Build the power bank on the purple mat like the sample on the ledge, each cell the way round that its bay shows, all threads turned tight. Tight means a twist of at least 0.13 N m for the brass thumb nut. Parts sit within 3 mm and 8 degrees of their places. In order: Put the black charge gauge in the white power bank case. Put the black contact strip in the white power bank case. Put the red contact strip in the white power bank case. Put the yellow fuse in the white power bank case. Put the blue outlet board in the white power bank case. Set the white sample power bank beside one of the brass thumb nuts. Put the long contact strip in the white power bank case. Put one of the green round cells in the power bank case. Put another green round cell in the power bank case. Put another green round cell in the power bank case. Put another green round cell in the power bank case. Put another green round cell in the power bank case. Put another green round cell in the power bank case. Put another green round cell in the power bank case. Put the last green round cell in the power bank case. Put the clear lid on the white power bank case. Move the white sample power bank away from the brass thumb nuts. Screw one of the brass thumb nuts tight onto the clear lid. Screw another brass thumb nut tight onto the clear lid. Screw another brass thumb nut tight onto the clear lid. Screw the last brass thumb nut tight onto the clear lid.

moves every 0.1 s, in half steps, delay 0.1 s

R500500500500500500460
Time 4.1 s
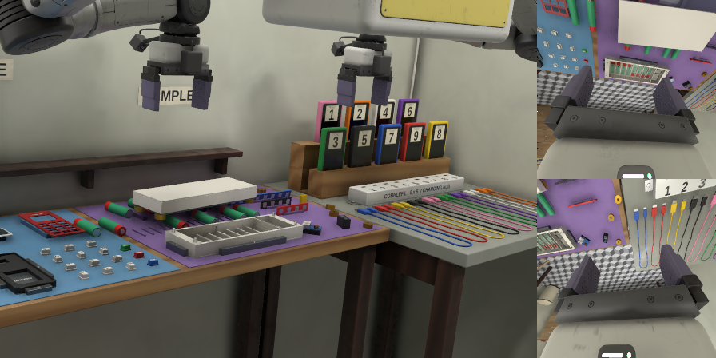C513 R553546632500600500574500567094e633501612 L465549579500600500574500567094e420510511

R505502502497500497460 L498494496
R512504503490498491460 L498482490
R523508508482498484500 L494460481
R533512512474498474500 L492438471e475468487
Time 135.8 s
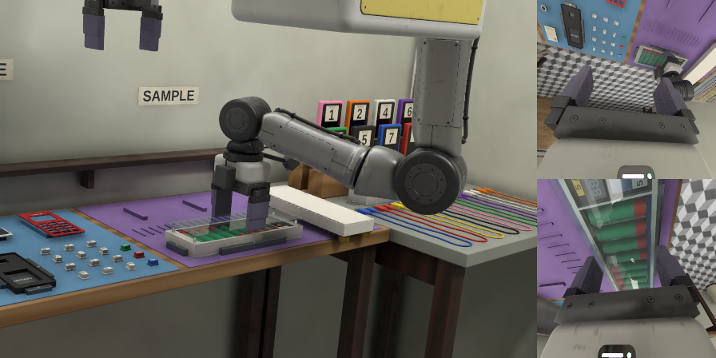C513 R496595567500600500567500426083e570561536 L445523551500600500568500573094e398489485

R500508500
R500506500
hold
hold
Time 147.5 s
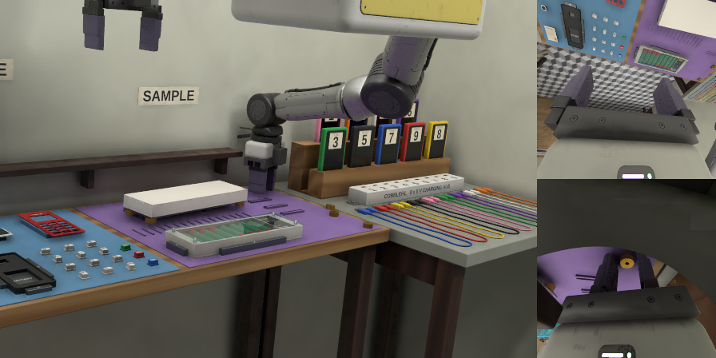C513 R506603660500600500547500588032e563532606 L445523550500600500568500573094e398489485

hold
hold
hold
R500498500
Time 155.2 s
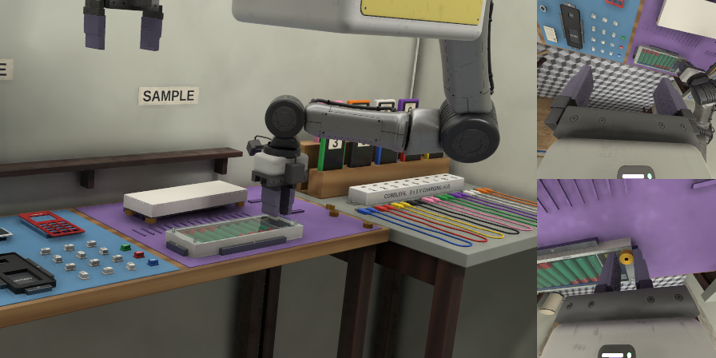C513 R515596589500600501574500567023e596546579 L446523551500600500568500573094e398489485

R460500563
R444498561
R458498529
R490498491
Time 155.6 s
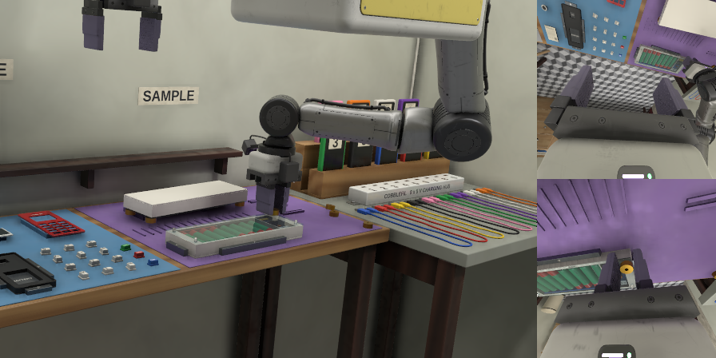C513 R509596596499600500574501567022e590546582 L445523550500600500568500573094e398489485

R524502470
R533500470
R520500481
hold
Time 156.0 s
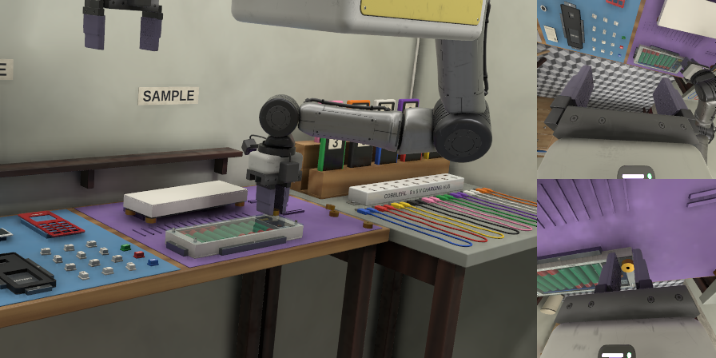C513 R512596593500600500574500567022e592546581 L445523551500600500568500573094e398489485

hold
hold
R490500517
R480500535
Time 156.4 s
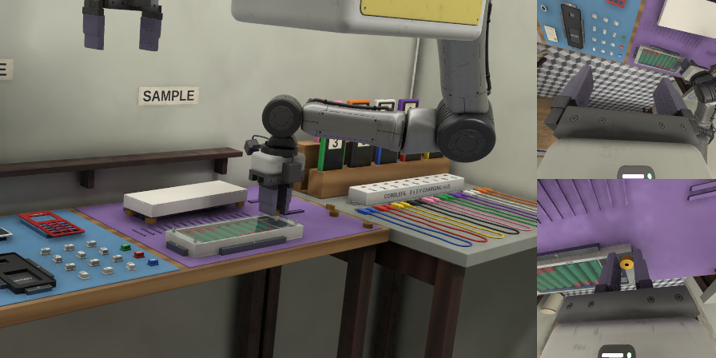C513 R512596592500600500574500567022e593546581 L445523551500600500568500573094e398489485

R476498521
R486500493
R517502460
R546502441e549492483
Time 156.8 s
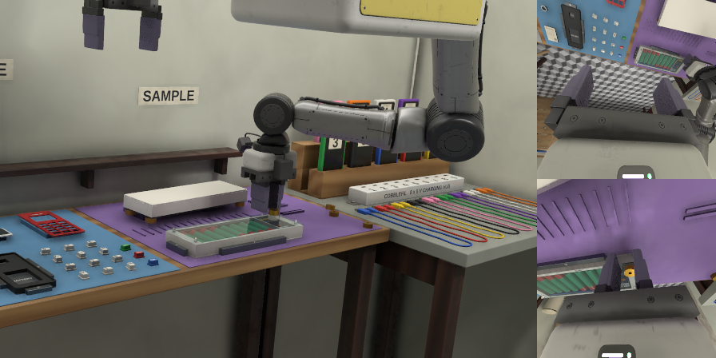C513 R508596596500600500574500567023e589546582 L445523551500600500568500573094e398489485

R546502454e548486490
R524502494
R484500538
R454500559
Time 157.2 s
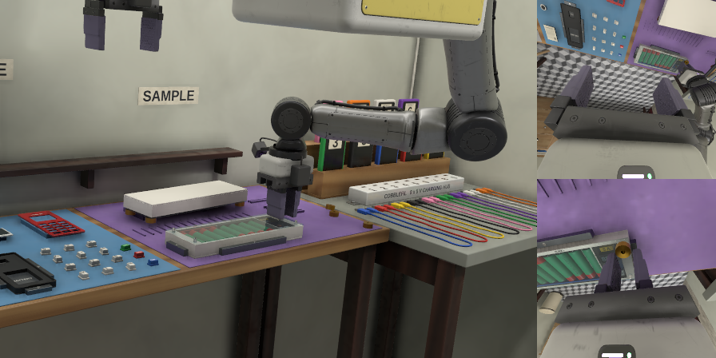C513 R516596589500600500574500567023e597544580 L445523550500600500568500573094e398489485

R455498541
R476496504
R516500461
R546502441
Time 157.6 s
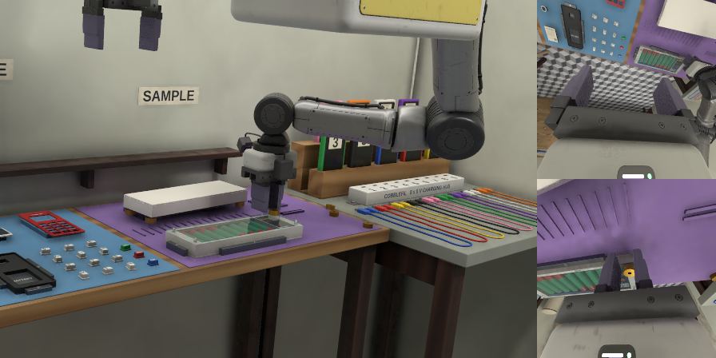C513 R508596596500600500574500567023e589546583 L445523551500600500568500573094e398489485

R546504454
R525504492
R484500538
R454498559
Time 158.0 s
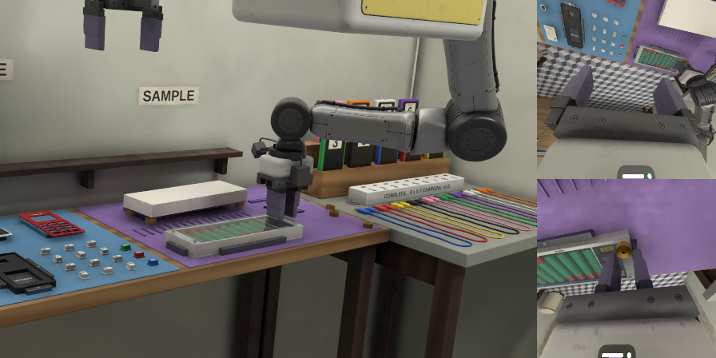C513 R516596588500600500574500567022e597544580 L445523550500600500568500573094e398489485

R453496542
R476498504
R516502461
R546502439
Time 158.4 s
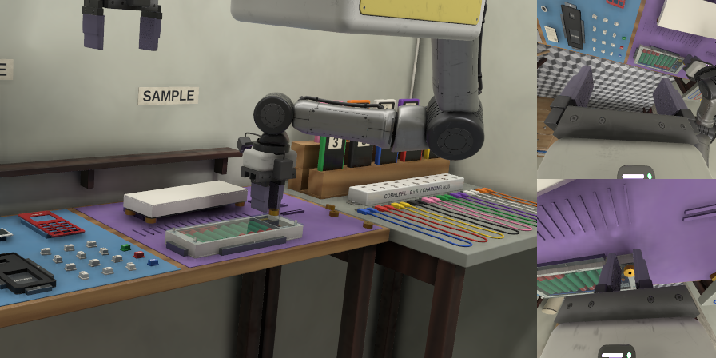C513 R508596596500600500574500567023e589546583 L445523551500600500568500573094e398489485

R554506444
R533506481
R493500518
R469496529500500500478
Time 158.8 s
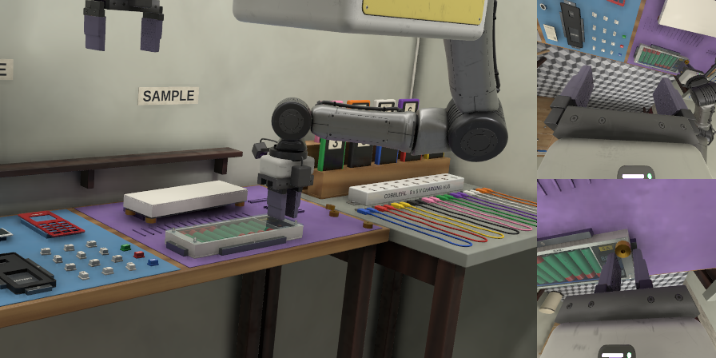C513 R516596588500600500574500567022e597544580 L446524550500600500568500573094e398489485

R475498522
R492500506
hold
hold
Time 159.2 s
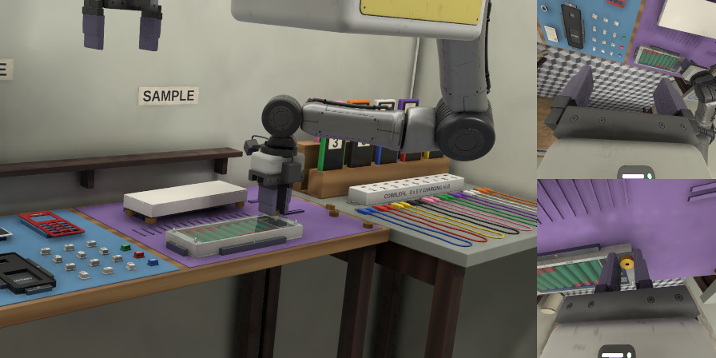C513 R512596592500600500574500567022e593545582 L445523551500600500568500573094e398489485

hold
R497500499500506500500
R497500499500538500500
R499500498500574500500
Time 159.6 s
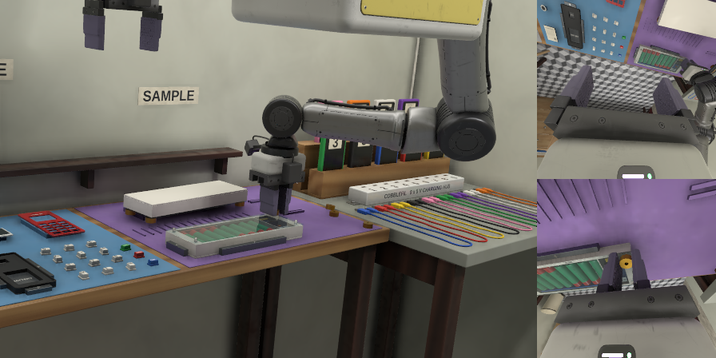C513 R512596592500600500575500566018e593545581 L445523551500600500568500573094e398489485

R499500498498590501500
R499500498498596501500
R497500499500598500500
R497500499500590500500
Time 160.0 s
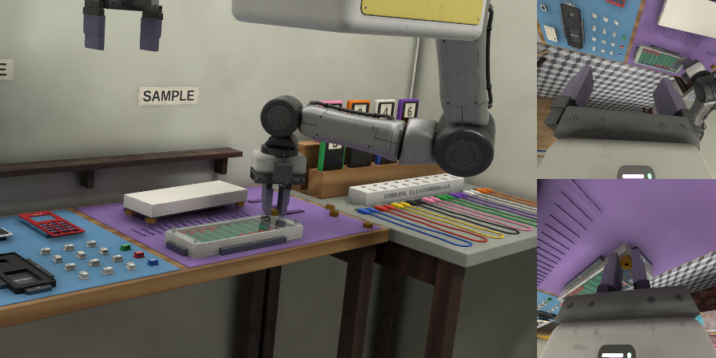C513 R512596592500600500599500512018e591551570 L445523551500600500568500573094e398489485

R497500499501558502500
R497500499
hold
R498500501500502500500
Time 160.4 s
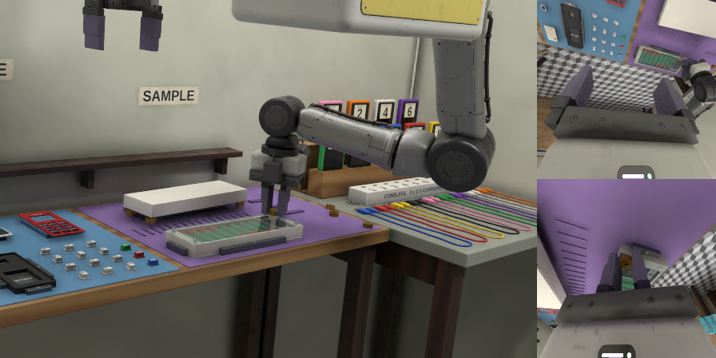C513 R512596592500600500595500470019e588555561 L445523550500600500568500573094e398489485

hold
R497500499500506500500
R497500499500526500500
R497500499500544500500e488510472
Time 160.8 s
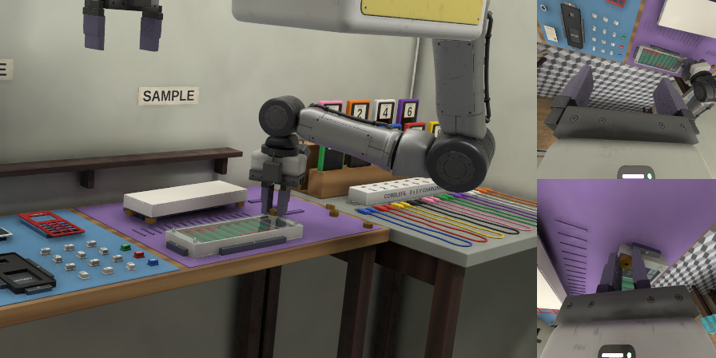C513 R512596592500600500595500468019e587555561 L445523551500600500568500573094e398489485

R497500499501534502500
hold
hold
R498500501500502500512
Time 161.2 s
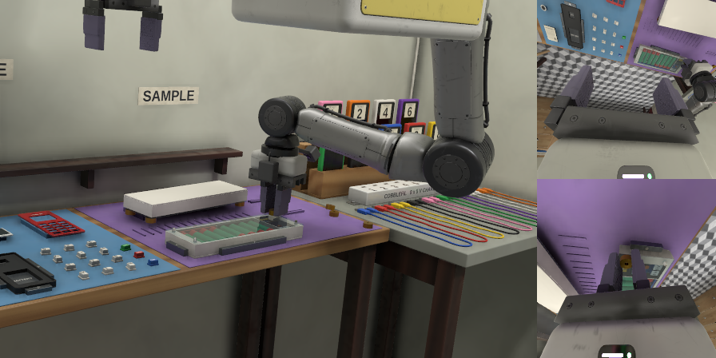C513 R512596592500600500586500449018e586557557 L445523550500600500568500573094e398489485

hold
hold
hold
R500498500
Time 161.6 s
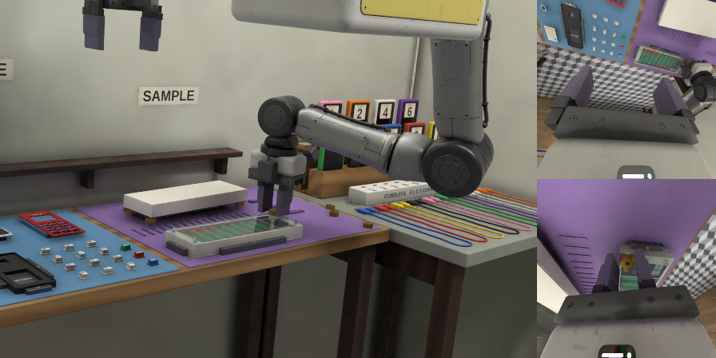C513 R512596592500600500586500449030e585557557 L445523551500600500568500573094e398489485

R502486499
R505472507
R524468535496506502500
R546470567494512502503
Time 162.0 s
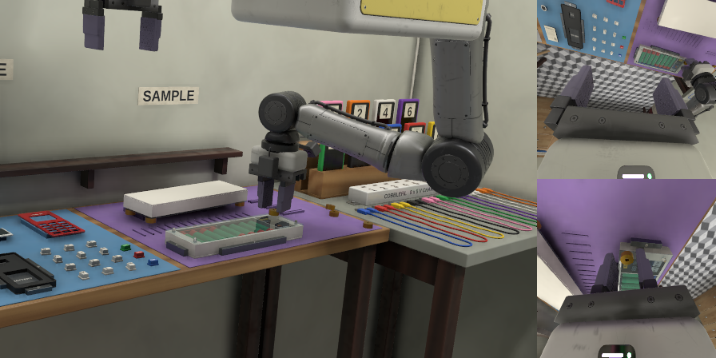C513 R512593593500600500586500448030e586557557 L445523550500600500568500573094e398489485

R566480591495516504500
R575492603493518505500
R576498605493520505500
R571500604493520505500e525476542
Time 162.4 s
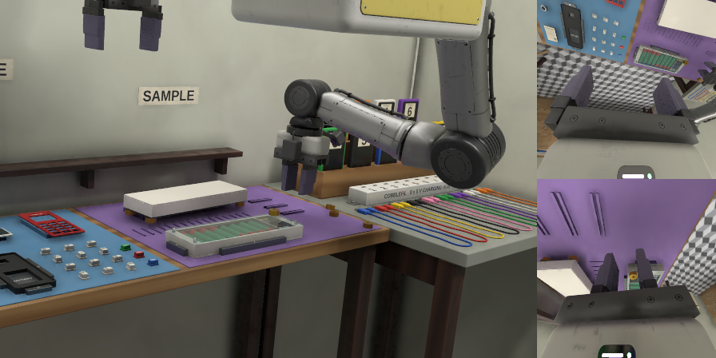C513 R525589610497600496579500439030e591553564 L445523551500600500568500573094e398489485

R565502596495518504500e520478541
R557506582497516503500
R545510563497512503500
R533514547497508503500
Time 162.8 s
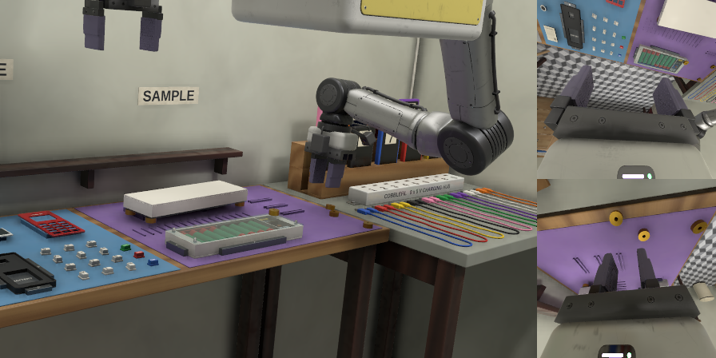C513 R539589631492599493570500429033e595549572 L445523551500600500568500573094e398489485

R521512528
R508510514500502500500
R502508504
hold
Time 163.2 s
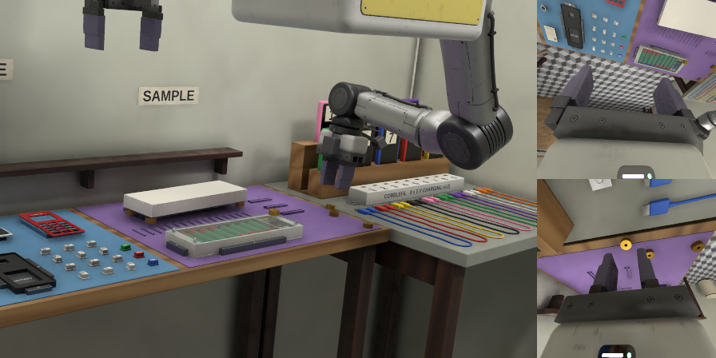C513 R544592638490599491568500426033e596548575 L445523551500600500568500573094e398489485

hold
R500502500
hold
hold
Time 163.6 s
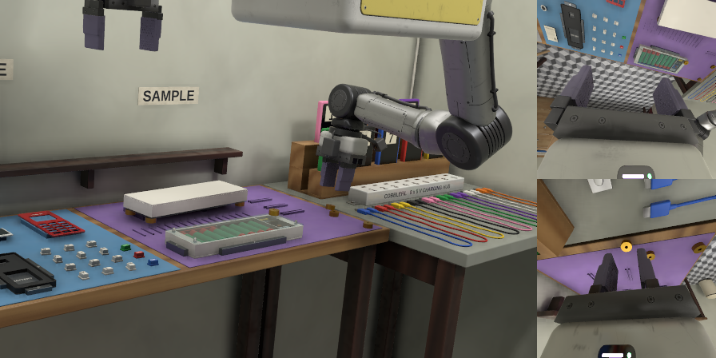C513 R544593638490599491567500426033e595548575 L445523551500600500568500573094e398489485

R499514498
R497528497
R493542494
R494546496
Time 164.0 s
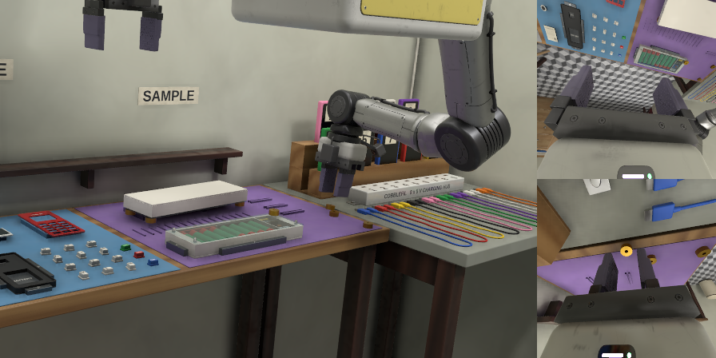C513 R544597637490599491567500426033e595548574 L445523551500600500568500573094e398489485

R497536497
R499520498502502499467
hold
R500502500500500500500
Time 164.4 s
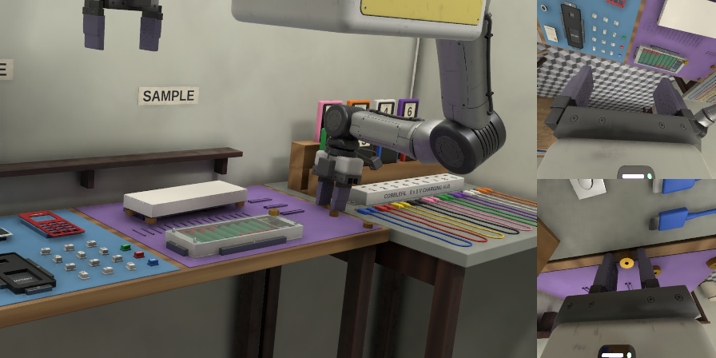C513 R543603637491599492567500426033e593550573 L445523551500600500568500573094e398489485

R500500500
hold
hold
hold
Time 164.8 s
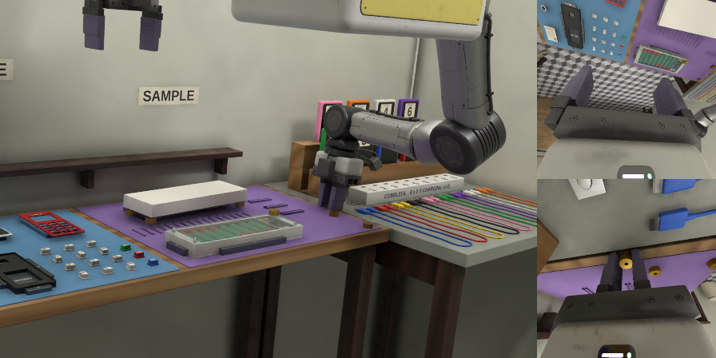C513 R543603637491599492567500426019e592550573 L445523551500600500568500573094e398489485

hold
R500498500
R500486500
R496470495500498500500
R477456473500486500500
R455452447502472499500
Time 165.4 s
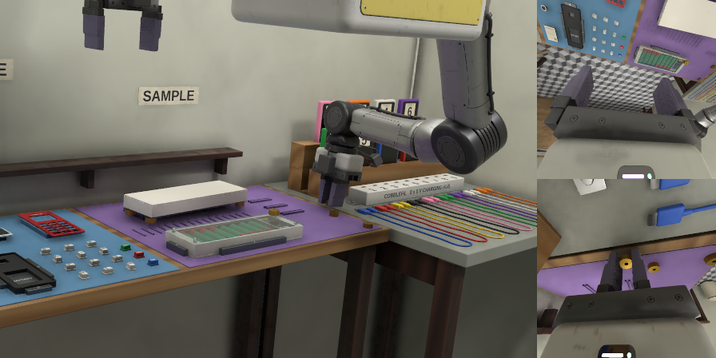C513 R543600636491599492567500426018e593549573 L445523551500600500568500573094e398489485

R433464425503460497500
R420482410503452497500
R414494402502448499500
R414500402502446499500
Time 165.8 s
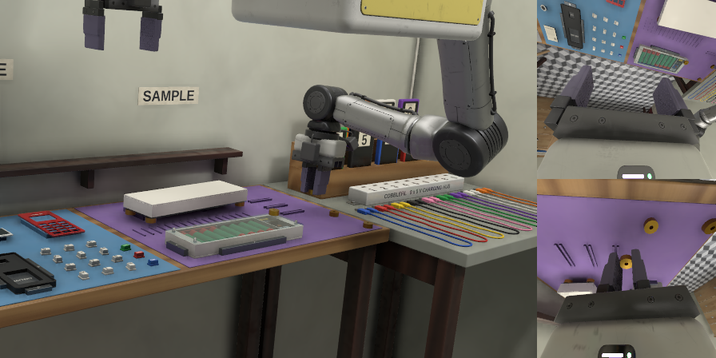C513 R530592622495600492585500447018e593551570 L445523551500600500568500573094e398489485

R415500404504448498500e467510499
R413500405504448498500
R415500404502448499500
R414500402503448501500
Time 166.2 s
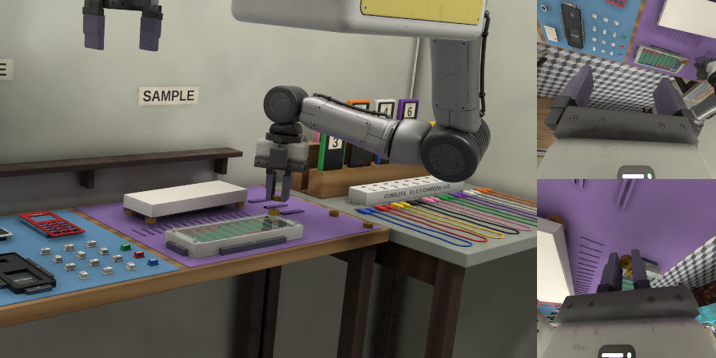C513 R511592601499600494599500484018e585553569 L445523551500600500568500573094e398489485

R415500404503448501500
R413500405503448501500
R413500405503448503500
R416500406503448503500
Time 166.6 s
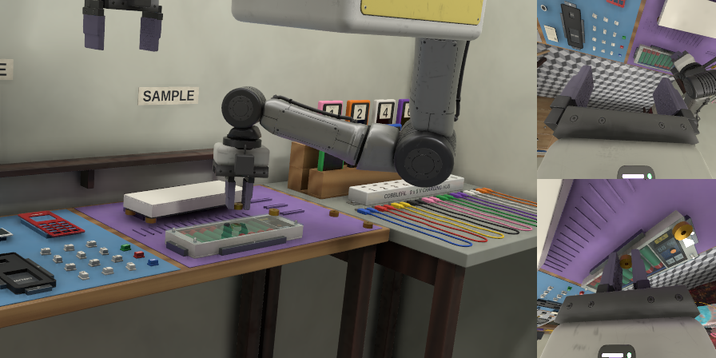C513 R493592580501600496597500524018e572556568 L445523551500600500568500573094e398489485

R424500415503454501500
R433502426503460501500
R446502441503468501500
R460504454501476502500
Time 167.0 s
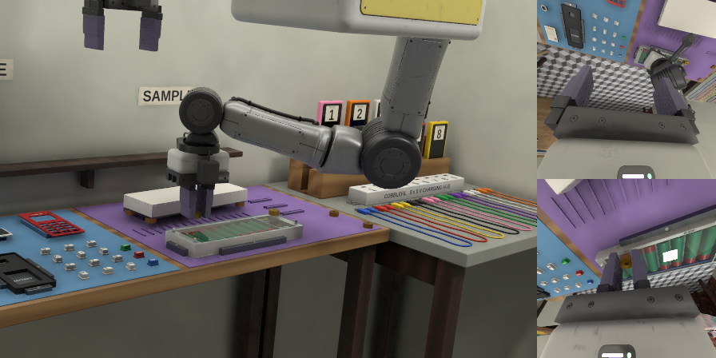C513 R476593561501600499583500556018e556557565 L445523550500600500568500573094e398489485

R475504472501484502500
R487504484501490502500
R493504494
hold
